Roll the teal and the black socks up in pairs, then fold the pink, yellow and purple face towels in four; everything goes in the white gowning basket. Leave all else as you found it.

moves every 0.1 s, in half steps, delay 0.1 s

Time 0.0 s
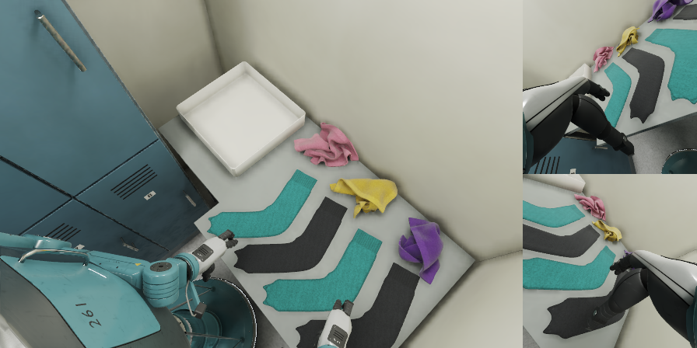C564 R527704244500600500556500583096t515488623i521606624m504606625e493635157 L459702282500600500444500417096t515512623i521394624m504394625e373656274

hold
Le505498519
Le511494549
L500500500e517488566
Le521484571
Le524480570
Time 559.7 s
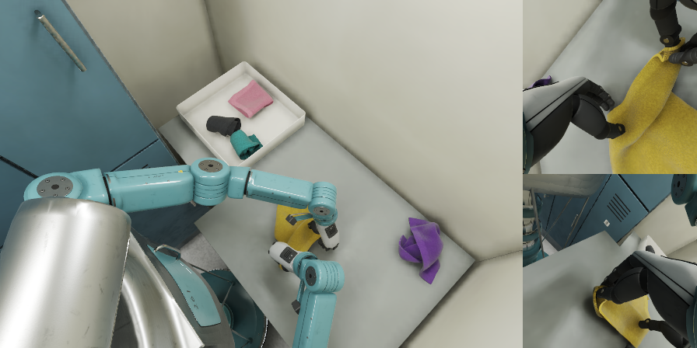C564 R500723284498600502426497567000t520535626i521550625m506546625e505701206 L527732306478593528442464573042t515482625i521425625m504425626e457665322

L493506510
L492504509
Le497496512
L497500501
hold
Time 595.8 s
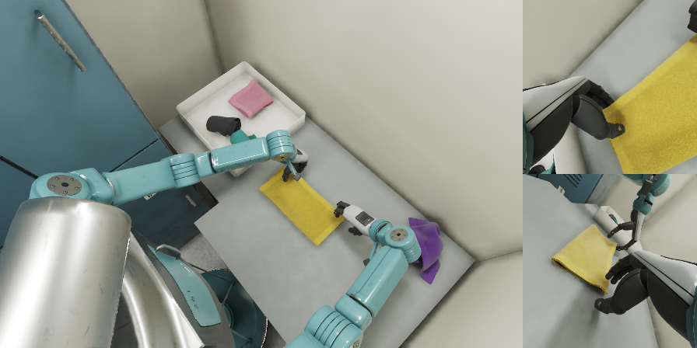C564 R550731315490598515442482580044t515517624i521577625m504576625e525675239 L509731356477595478432468434040t515481625i521426625m504426625e432683338

R505488493493498495500 L508486506508502492500
R505484493495498496500 L507484505508502491500
R506478496497498497500 L505480504508502491500
R504478495498496499500 L505476504508504491500
R502480496498496499500 L505474504508504491500
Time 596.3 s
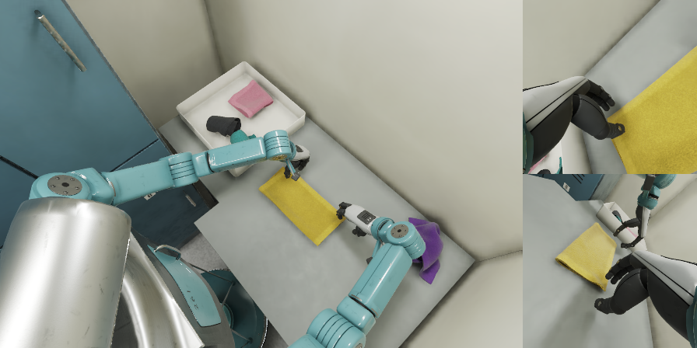C564 R551727313494599509441490580044t515517624i521577625m504576625e526675238 L511727358484598485429478433040t515481625i521426625m504426625e430683339

R499482497498496499500 L504476506508504491500
R495484498500492500500 L505478504508504492500
R486488496502490501500 L505480504504506495500
R476490494503488503500 L503480503504506495500
R466492494503488503500 L503480503504506495500
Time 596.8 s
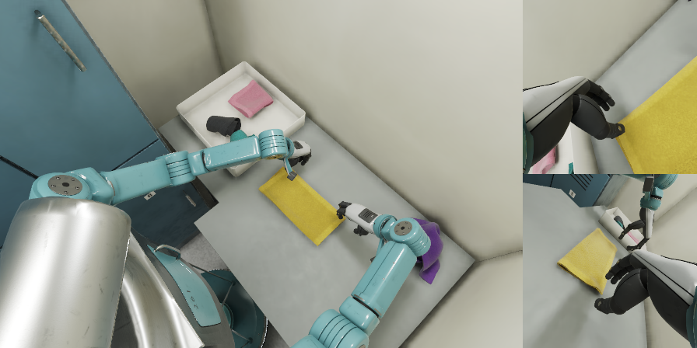C564 R550723312494600508436490576044t515517624i521577625m504576625e527674237 L513721360491599492425488435040t515481625i521426625m504426625e427684340

R463494495503490503500 L501484503503504497500
R465498495503490503500 L502484501502504496500
R471500496 L502488501502504496500
R479498497502496501500 L500494500
R490500498 L500498500
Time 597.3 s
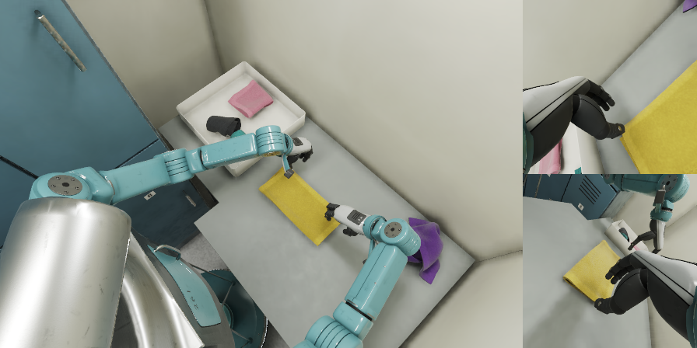C564 R541721311491599510430486570044t515517624i521577625m504576625e525679234 L513716360494600495422492438040t515481625i521426625m504426625e426683342

hold
hold
hold
hold
L499500502500502500500
L496498509501506503500
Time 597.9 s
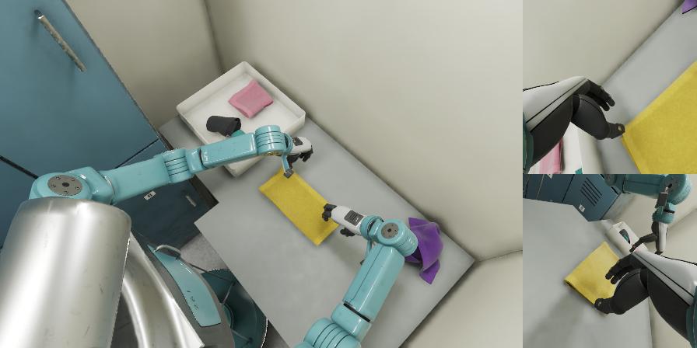C564 R540721310491599510429486569044t515517624i521577625m504576625e524680234 L513716360494600495422493438040t515481625i521426625m504426625e426683342

L492498518501510507500
L489496526500514511500e507492505
L484496532496520514500e510492502
L482494536496526514500e511490505
L479492539494532513500e510486507
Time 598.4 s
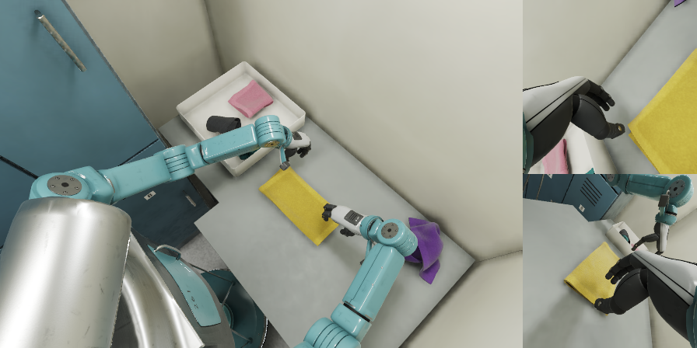C564 R540721310490599510429486569044t515517624i521577625m504576625e524680234 L511715365487599496416486447040t515481625i521426625m504426625e427682343

L477492538493536512500e512484507
L477490538492542509500e512482507
L477488533489548504500e513480510
L479488528487552499500e511480509
L481486524488554493500e511480509
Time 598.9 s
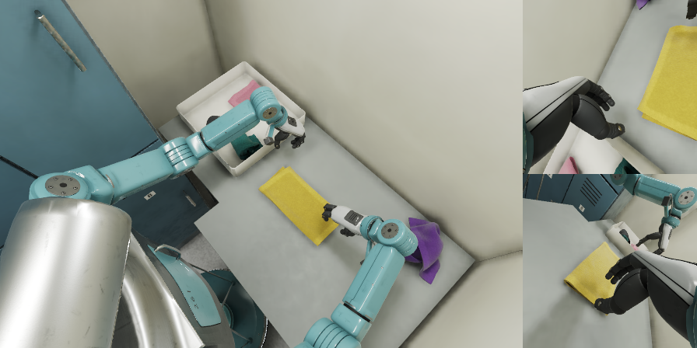C564 R540721310491599510429486569044t515517624i521577625m504576625e524680234 L504713375476597496405476481040t515481625i521426625m504426625e430677345

L486488518490554487500e511480509
L492486514491552481500e510480507
L496486509491550476500e510482507
L498486504494546473500e510486507
L502488501495540472500e507486505
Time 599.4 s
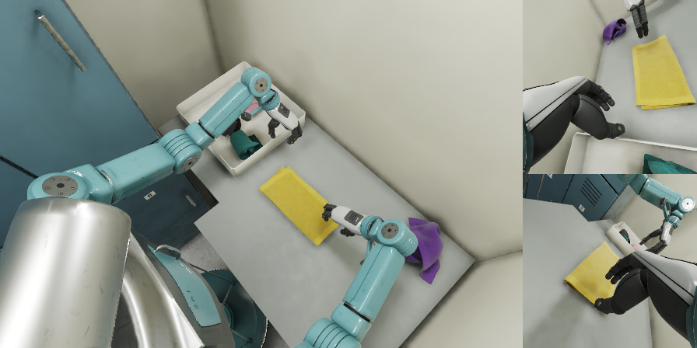C564 R540721310491599510429486569044t515517624i521577625m504576625e524680234 L502709380488599495405490530040t515481625i521426625m504426625e433672347

L504486500496534474500e507484505
L504488500499528478500e507488505
L503492499499520482500
L503494499499512487500
L502496501501506494500
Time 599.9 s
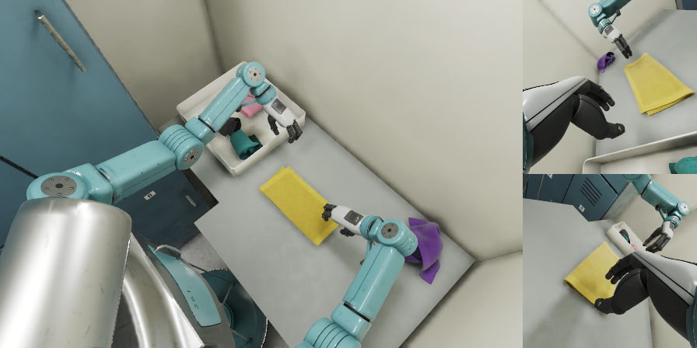C564 R540721310490599510429486569044t515517624i521577625m504576625e524680234 L503706380509599492418512556040t515481625i521426625m504426625e434669349

hold
R500500500
hold
hold
R497504501
R495508502
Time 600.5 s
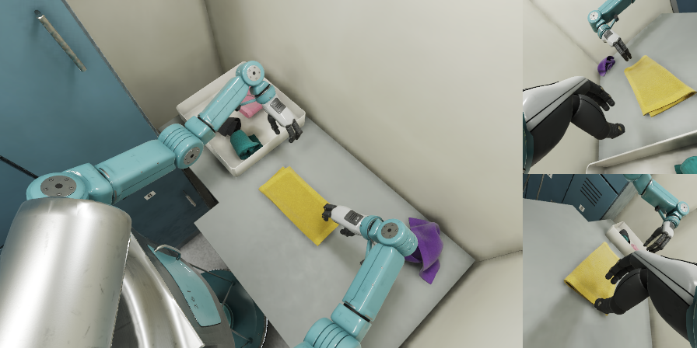C564 R540721310491599510429486569044t515517624i521577625m504576625e524680234 L504705380511599492420514558040t515481625i521426625m504426625e434669349

R491514505
R490520507499502502500
R489526506499504502500
R489528504
R492530503500502500500
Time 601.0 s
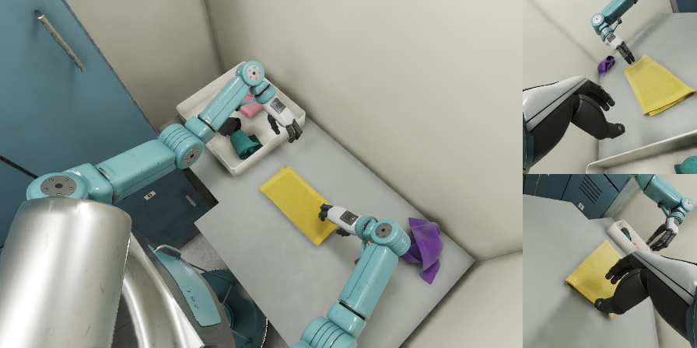C564 R537727312490599510430486570044t515517624i521577625m504576625e523681234 L504706380511599492420514558040t515481625i521426625m504426625e434669349

R497530503
R497528501
R498526499
R498520499
R500512500
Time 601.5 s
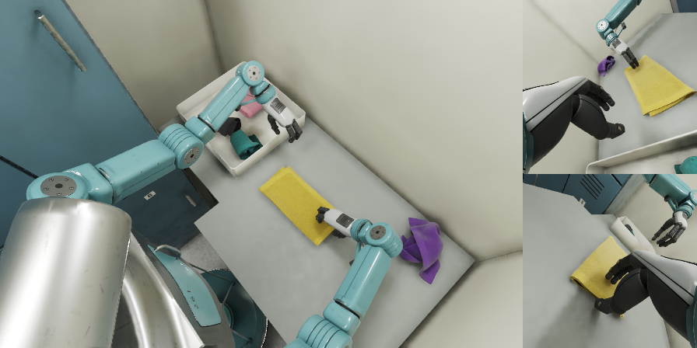C564 R536734312490599510431486571044t515517624i521577625m504576625e521683235 L504706380511599492420514558040t515481625i521426625m504426625e434669349

hold
R500502500
hold
R500500500
hold
R500502500
R499506502
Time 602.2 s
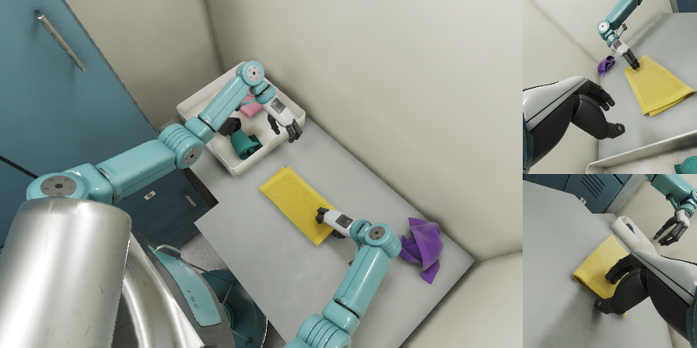C564 R536735312490599510431486571044t515517624i521577625m504576625e521683236 L504706380511599492420514558040t515481625i521426625m504426625e434669349

R499506502
R500506500
R498506499
L500502500
hold
hold
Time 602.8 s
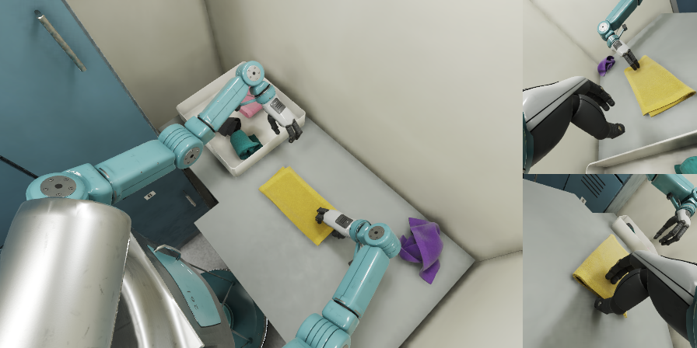C564 R536735312490599510431486571044t515517624i521577625m504576625e520683236 L504706380511599492420514558040t515481625i521426625m504426625e434669349

Rt500500501
hold
Rt500502500i500498500m500498500
Rt500505500i500496501m500496501
Rm500496501
Rt500505500i500496500m500495500
Rt500505500i500494500m500494500
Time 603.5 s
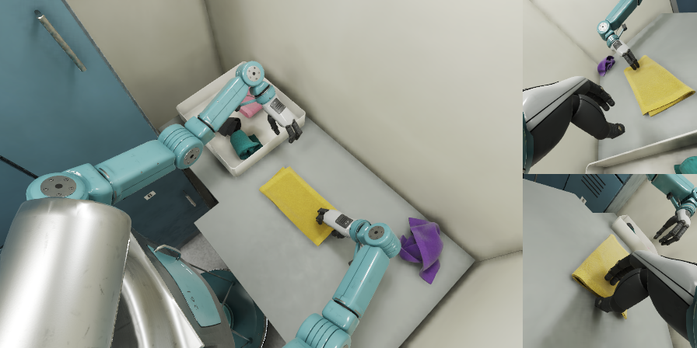C564 R536735312490599510431486571038t515520625i521573626m504573626e520683236 L504706379511599492420514558040t515481625i521426625m504426625e434669349

Rt500505500i500494500m500494500
Rt500505500i500494500m500494500
Rt500505500i500494500m500494500
Rt500506500i500494500m500494500
Rt500506500i500494500m500494500
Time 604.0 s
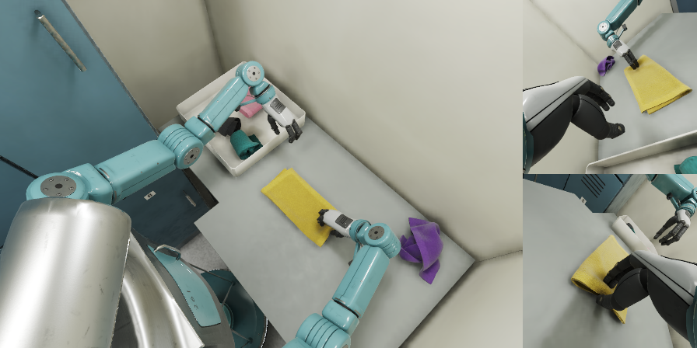C564 R536735312490599510431486571024t515525625i521565626m504564626e520683236 L504706380511599492420514558040t515481625i521426625m504426625e434669349

R500506500t500506499i500493499m500493499
Rt500506499i500493499m500493499
Rt500505500i500494500m500494500
R501506498i500495500m500495500
Rt500505500i500494500m500494500
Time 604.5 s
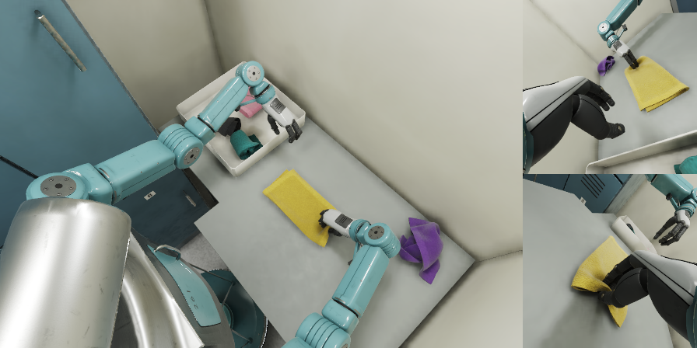C564 R536736313490599511431485571010t515532625i521557626m504556626e520683236 L504706380511599492420514558040t515481625i521426625m504426625e434669349

Rt500507499i500492499m500494499
R502508496t500508499i500492498m500499499
Rt500509498m500496498
Rt501520493i498487494m500492496
Rt503530488i497480491m500489495
Rt503532486i498478490m501488495
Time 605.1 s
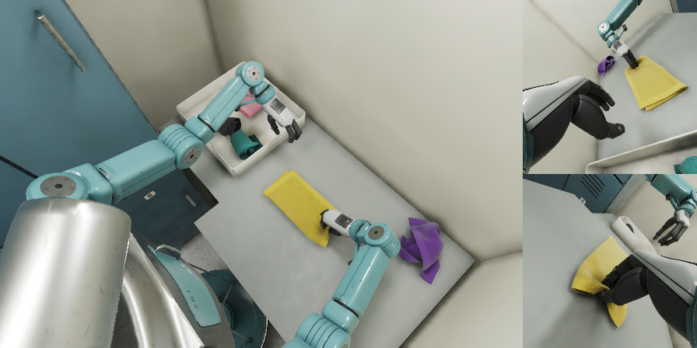C564 R536735313490599511431485571004t515534625i521553626m504553626e520683236 L504706380511599492420514558040t515481625i521426625m504426625e434669349

hold
hold
Ri498479490
R499506497
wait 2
R499508497
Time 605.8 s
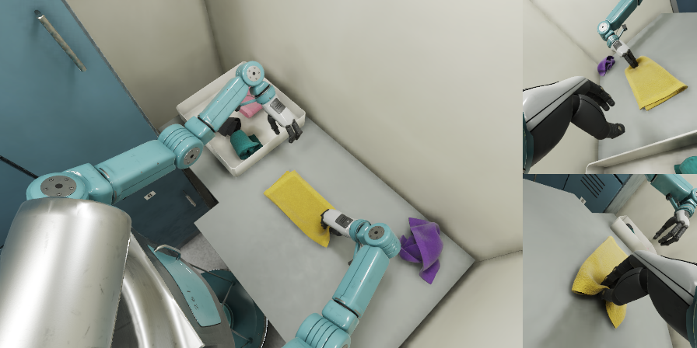C564 R536735313490599511431485571001t515535625i521552626m505551625e520683236 L504706380511599492420514558040t515481625i521426625m504426625e434669349

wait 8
R499506497
hold
R499508497
hold
hold
R500498500
R498492499
R495480502496502498500
R490470507
